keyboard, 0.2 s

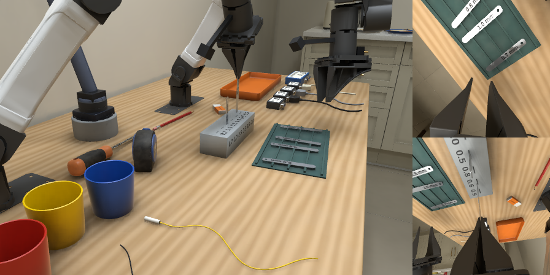R 72 146 724, 21 88 42, -90 1 43, 0. L 273 200 735, 3 97 -23, -28 23 93, 28. Camera 292, 0 38 92, 100 -1 0

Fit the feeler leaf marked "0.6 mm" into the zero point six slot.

R> f8 x1
